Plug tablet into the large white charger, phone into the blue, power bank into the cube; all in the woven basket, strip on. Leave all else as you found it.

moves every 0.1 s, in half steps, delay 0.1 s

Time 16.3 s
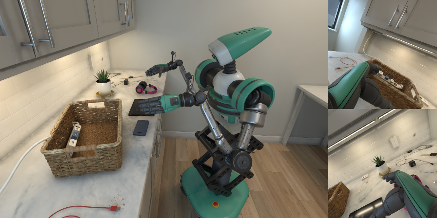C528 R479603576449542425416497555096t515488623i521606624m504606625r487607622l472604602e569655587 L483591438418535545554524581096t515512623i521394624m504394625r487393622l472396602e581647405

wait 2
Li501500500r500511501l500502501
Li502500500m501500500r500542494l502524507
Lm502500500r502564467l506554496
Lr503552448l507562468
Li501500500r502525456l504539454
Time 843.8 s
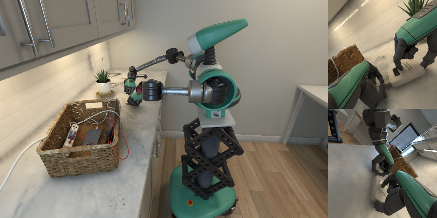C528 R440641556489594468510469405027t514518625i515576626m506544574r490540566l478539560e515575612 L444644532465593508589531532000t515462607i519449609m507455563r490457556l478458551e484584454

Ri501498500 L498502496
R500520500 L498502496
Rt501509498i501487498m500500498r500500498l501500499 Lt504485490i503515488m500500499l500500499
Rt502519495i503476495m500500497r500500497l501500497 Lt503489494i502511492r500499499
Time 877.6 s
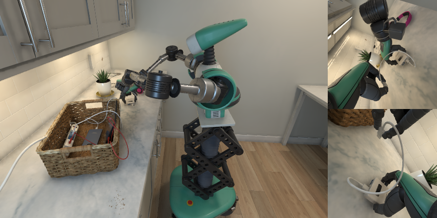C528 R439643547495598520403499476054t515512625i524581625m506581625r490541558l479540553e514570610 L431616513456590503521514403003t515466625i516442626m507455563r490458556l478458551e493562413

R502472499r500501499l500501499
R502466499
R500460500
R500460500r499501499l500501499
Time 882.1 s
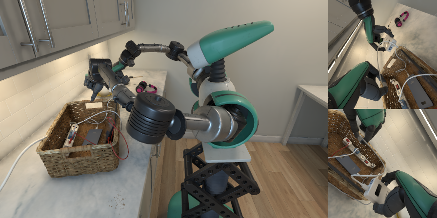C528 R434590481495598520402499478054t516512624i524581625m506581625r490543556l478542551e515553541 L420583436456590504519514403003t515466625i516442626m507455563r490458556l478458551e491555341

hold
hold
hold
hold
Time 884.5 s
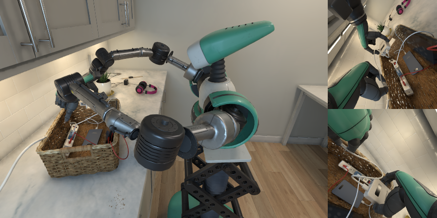C528 R410592446497598521400499490054t516512624i524581625m507581625r490543556l478542551e492550503 L406590403458591500527513404003t515466625i516442626m507455563r490458556l478458551e496563330

L501500497
hold
hold
hold
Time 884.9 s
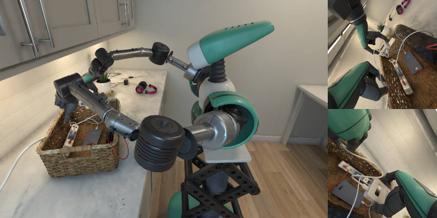C528 R410593445497598521401499490054t516512624i524581625m507581625r490543556l478542551e492550503 L406590402458591500527513404003t515466625i516442626m507455563r490458556l478458551e496563330

hold
R495518513501502497500 L495504504
R493538528503504497500 L491510509
R492550530505504496500 L489514514
R495552522503502497500 L489514514
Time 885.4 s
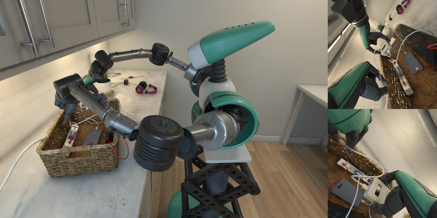C528 R409598449499597522400501492054t516512624i524581625m507581625r490543556l478542551e491553505 L404591403458591500527513404003t515466625i516442626m507455563r490458556l478458551e494564332

R497556512501502497500e494518507 L490512511
R500556504e493518503 L489512510
R500556500e495518504 L490512511
R500558500e495518503 L490514511
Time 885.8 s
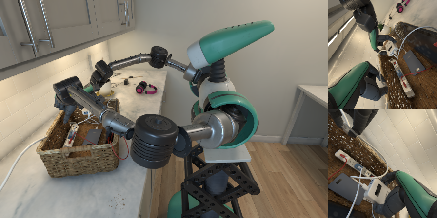C528 R409610451501597523400503493054t516512624i524581625m507581625r490543556l478542551e490557506 L402594406458591500527513404003t515466625i516442626m507455563r490458556l478458551e492564334

R500558500 L490512511
R500554500 L489512510
R500532500 L494506505
hold
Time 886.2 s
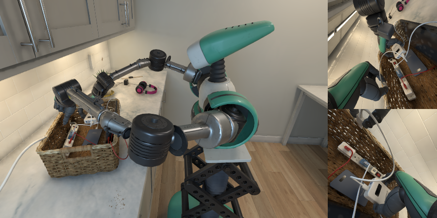C528 R408622451501597523400503493054t516512624i524581625m507581625r490543556l478542551e489561507 L399597408458591500527512404003t515466625i516442626m507455563r490458556l478458551e491565336

L503498501
hold
hold
hold
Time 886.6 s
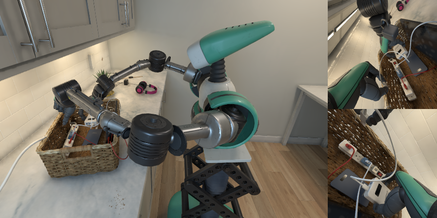C528 R408622451501597523400503493054t516512624i524581625m507581625r490543556l478542551e489561507 L399597408458591500527513404003t515466625i516442626m507455563r490458556l478458551e490565336

hold
L501498502
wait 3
R501518497 L501500502
R502538495502500499500 L499502503
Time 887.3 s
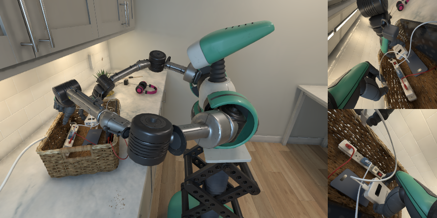C528 R408623451501597523400502493054t516512624i524581625m507581625r490543556l478542551e489562506 L399597409458591500527513404003t515466625i516442626m507455563r490458556l478458551e490565336

R503546492 L497504503
R501540493 L496504502
R502534495
R501526497
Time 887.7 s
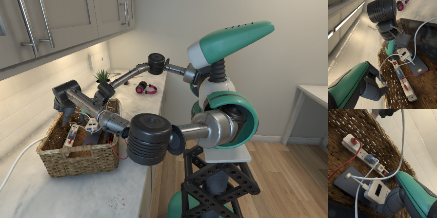C528 R409632450501597524400503493054t516512624i524581625m507581625r490543556l478542551e487566505 L399598409458591500527512404003t515466625i516442626m507455563r490458556l478458551e490566337

R499518498
R500512500
R500506500
hold
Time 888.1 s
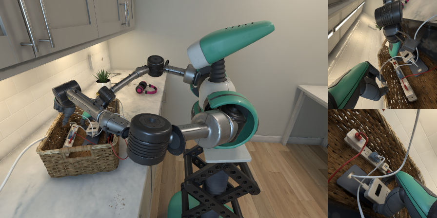C528 R409636450501597524400503493054t516512624i524581625m507581625r490543556l478542551e487568505 L399598409458591500527513404003t515466625i516442626m507455563r490458556l478458551e490566337

hold
hold
hold
R503498492e498494490
R503500483e497494484
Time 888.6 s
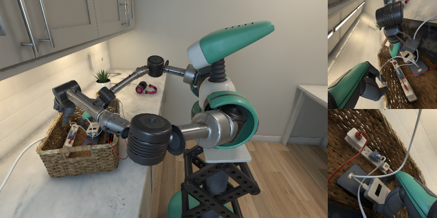C528 R409636449501597524400503493054t516512624i524581625m507581625r490543556l478542551e487567504 L399598409458591500527513404003t515466625i516442626m507455563r490458556l478458551e490566337

R502500481
R501502484
R502504490
R503504497
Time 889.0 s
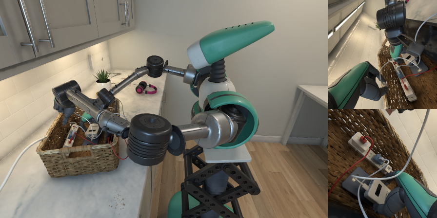C528 R409637446501597524400503493054t516512624i524581625m507581625r490543556l478542551e486568501 L399598409458591500527513404003t515466625i516442626m507455563r490458556l478458551e490566337

hold
hold
hold
hold
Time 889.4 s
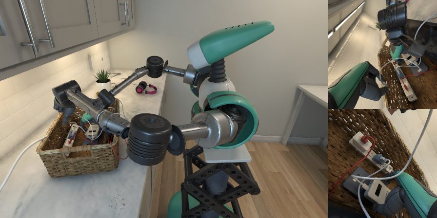C528 R409637446501597524400503493054t516512624i524581625m507581625r490543556l478542551e486568501 L399598409458591500527513404003t515466625i516442626m507455563r490458556l478458551e490566337

hold
R500502500
R500506500
hold
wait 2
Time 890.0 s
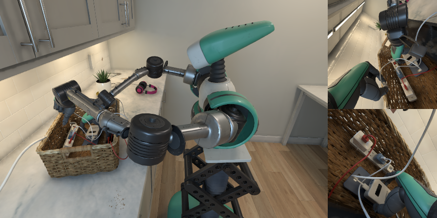C528 R409638446501597524400503493054t516512624i524581625m507581625r490543556l478542551e486568501 L399598409458591500527513404003t515466625i516442626m507455563r490458556l478458551e490566337

hold
hold
hold
R500500500
R500504500
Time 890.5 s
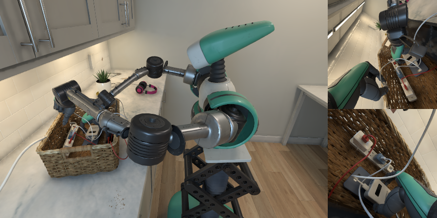C528 R409638446501597524400503493054t516512624i524581625m507581625r490543556l478542551e486568501 L399598409458591500527513404003t515466625i516442626m507455563r490458556l478458551e490566337

hold
hold
R503502501
R501506502
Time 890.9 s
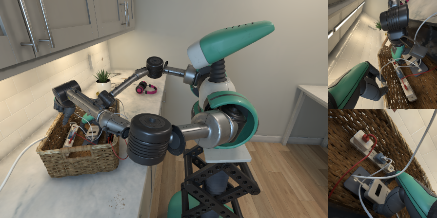C528 R409639446501597524400503493054t516512624i524581625m506581625r490543556l478542551e486569501 L399598409458591500527513404003t515466625i516442626m507455563r490458556l478458551e490566337

hold
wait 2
R502500499t502526496i498487499m499489498
R502498499t501509500i499496500m500496500
Rt500499500i500501500m500501500
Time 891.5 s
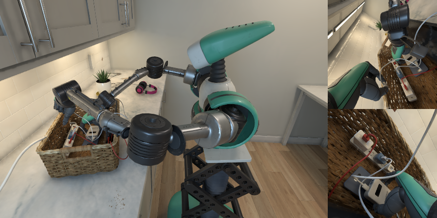C528 R409639446501597524400502493054t516512624i524581625m506581625r490543556l478542551e486569501 L399598409458591500527513404003t515466625i516442626m507455563r490458556l478458551e490566337

R500498500t500499500i501501500
Rt500499500i501502500m500502500
Rt500498500i500502500m500502500
Rt500494500i500505500m500506500r500499501l500499501
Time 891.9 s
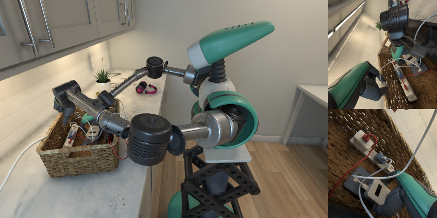C528 R409639446501597524400503493059t516509624i524583625m506583625r490543556l478542551e486569501 L399598409458591500527513404003t515466625i516442626m507455563r490458556l478458551e490566337

Rt499493500i500508500m500508500r500498504l501498504
Rt499495500i500505500m500505500r500499504l500499503
Rt499499500r500499507l501498505
Rl500500503
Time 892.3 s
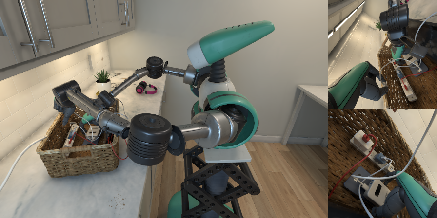C528 R409639446501597524400503493072t516503624i524590625m506590625r490541559l478541554e486569501 L399598409458591500527513404003t515466625i516442626m507455563r490458556l478458551e490566337

Rr500499505l500500503
Rr500500502l500500502
Rr500500502
Rr500500501
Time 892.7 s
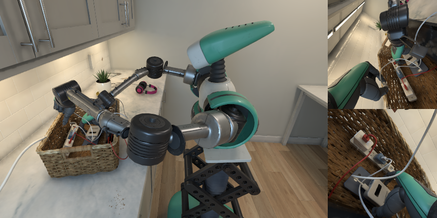C528 R409639446501597524400503493071t515503624i524590625m506590625r490540566l478540558e486569501 L399598409458591500527513404003t515466625i516442626m507455563r490458556l478458551e490566337

Rl501500501
hold
R500492500
R500486500l500499501
R502474504
R502464508
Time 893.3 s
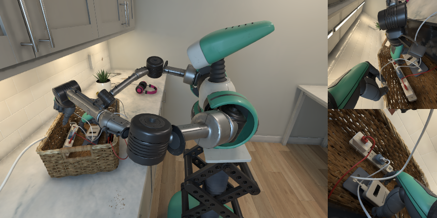C528 R409637446501597524400503493071t515503624i524590625m506590625r490540566l479539559e486568501 L399598409458591500527513404003t515466625i516442626m507455563r490458556l478458551e490566337

R500444515
R499428522e514464520
R498416525e517458518
R499408527
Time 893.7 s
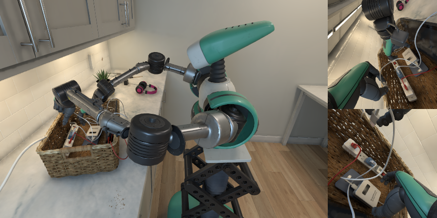C528 R409625449501597524400503493071t515503624i524590625m506590625r490540566l478539560e488563504 L399598409458591500527513404003t515466625i516442626m507455563r490458556l478458551e490566337

R499406527
R500408524
R499414521
R500430513e513470500
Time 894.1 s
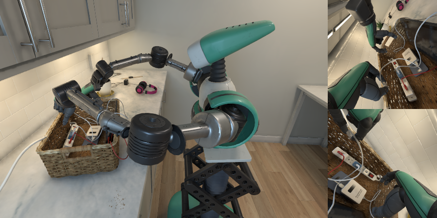C528 R408603455501597524400503493071t515503624i524590625m506590625r490540566l478539560e492555508 L399598409458591500527513404003t515466625i516442626m507455563r490458556l478458551e490565337

R499458507e511480499
R501484502
hold
hold
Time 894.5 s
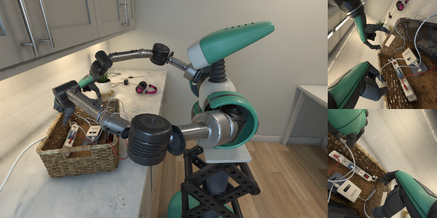C528 R408598456501597524400503493071t515503624i524590625m506590625r490540566l478539560e493552508 L399598409458591500527513404003t515466625i516442626m507455563r490458556l478458551e490566337

hold
Rt500499500i499502500m500494499
Rt500494500i496508500m499478491
Rt500488500i493513500m499458469
Rt500487499i493513499m500462455
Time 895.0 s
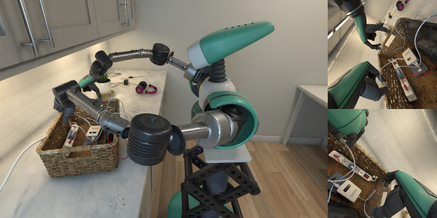C528 R408598456501597524400503493069t515497625i521598625m505566615r490540566l478539560e493552508 L399598409458591500527513404003t515466625i516442626m507455563r490458556l478458551e490566337

Rt500491498i495508498m501478460
hold
hold
hold
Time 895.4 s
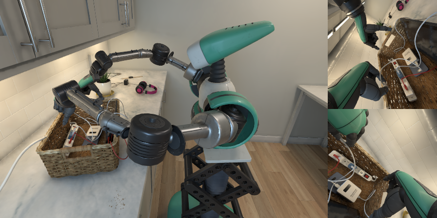C528 R408598456501597524400503493070t515488623i516603625m506544575r490540566l478539560e493552508 L399598409458591500527513404003t515466625i516442626m507455563r490458556l478458551e490566337

Rt500499500
hold
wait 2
R491498509486506502500t500510502i499496501 L502504514499498498500
R482498517472512502500i499495501 L504512527
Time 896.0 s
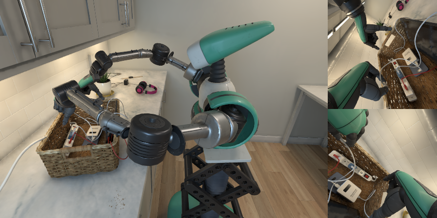C528 R408598456501597523400503493070t515488623i516603625m506544575r490540566l478539560e493552509 L399598409458591500527513405003t515466625i516442626m507455563r490458556l478458551e490565337

R476500524468516502500i500496500 L505514535498498496500
R475502523468516502500t500505500i500500499 L503514536
R476500520468516502500 L503512534498500496500
R478502519468516502500t500503499 L503510534e490490522
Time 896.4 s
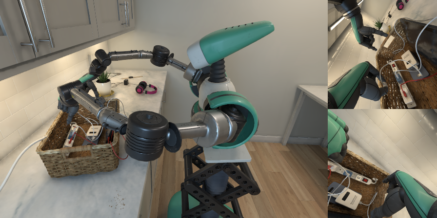C528 R404598459501600503400501503056t515498625i515594627m506544575r490540566l478539560e493556513 L399601415460592499528511405003t515466625i516442626m507455563r490458556l478458551e488565340

R478500519466516503500t500504500 L500508533499498498500
R479502521466516503500t500505500i500504498 L501506535499498498500
R479502521469516504500t500506500i500508498 L500506538498498496500
R479502521469516504500 L497504537
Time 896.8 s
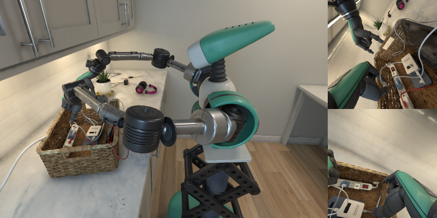C528 R398598463498597476401502516050t515503624i515594627m506544575r490540566l478539560e494561520 L400603424462593498529509405003t515466625i516442626m507455563r490458556l478458551e485564347

R479502521468518502500t500504500 L496504535497500497500
R478504519468518502500t500505500e507516519 L499502536
R474504521468516502500 L499502536499498498500
R472506524468516502500t500504500 L498502534499498498500
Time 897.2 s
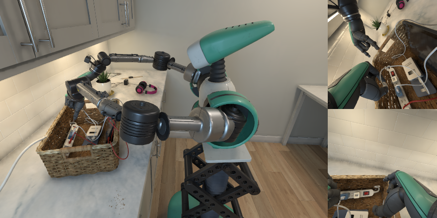C528 R393599466492589454404506527048t515509624i515601625m506544575r490540566l478539560e495566524 L399604431464593496530507405003t515466625i516442626m507455563r490458556l478458551e482563354

R468508526468516502500t500504500 L496504535498498496500
R462510528469516504500 L496506535498498496500
R461512529469516504500t500503500 L496510535498498496500
R462514531468516502500t500503500 L495514531497498495500
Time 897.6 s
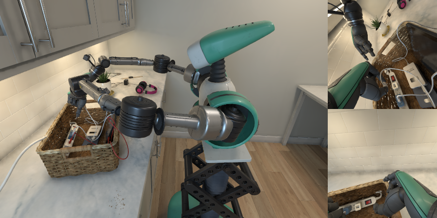C528 R385600471485576436408512536044t515513624i515601625m506544575r490540566l478539560e495572525 L398605439467594494532505405003t515466625i516442626m507455563r490458556l478458551e480564362

R461514529468516502500 L490520522498498492500e490508540
R461512529468516502500 L488526512500498491500e491514533
R460514527468516502500t500502500 L486532504500498491500e490514531
R462512527469516504500 L487530500500498491500e493514528
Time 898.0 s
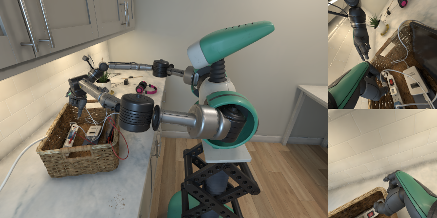C528 R376602477476558422412521543042t515515624i515601625m506544575r490540566l478539560e493578523 L396610443473596493533502406003t515466625i516442626m507455563r490458556l478458551e478566369

R477510517481510502500 L493520499e494514516
Rt500501500 L497504499499500498500
hold
Rt500501500
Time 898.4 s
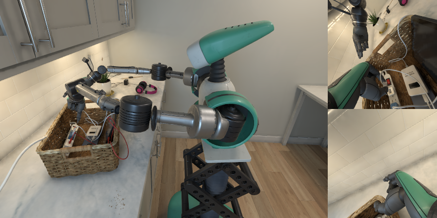C528 R372604479471549418414525545040t515517624i515601625m506544575r490540566l478539560e492581521 L395614443477597492534501406003t515466625i516442626m507455563r490458556l478458551e477568371

R502500499500502500500i500497501m500500499
R500500500t500511498i500486503m500500497r500500498l501501498
Rt500501500i500497500m500500499r500500499l501500500
Rt500501500i500501499m500500501r500500501 L499498498
